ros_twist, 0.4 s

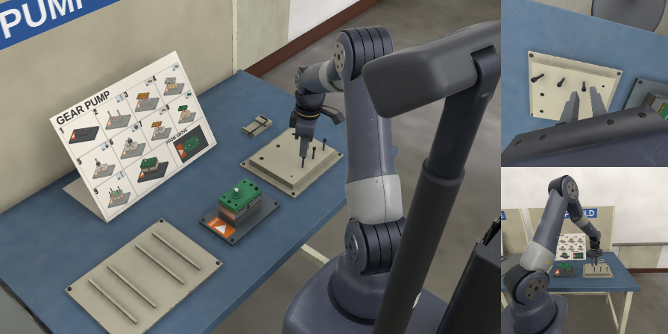R 440 -259 96, 0 1 -100, -50 87 1, 23. Base. Camera -222 700 1081, 49 -55 -67, -74 -68 2

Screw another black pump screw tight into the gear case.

twist: {linear: {x: -0.001, y: -0.002, z: -0.034}, angular: {x: 0.00, y: 0.00, z: 0.00}}
gripper: {position: 0.023}
cmd_vel: {linear: {x: 0.000, y: 0.000}, angular: {z: 0.000}}
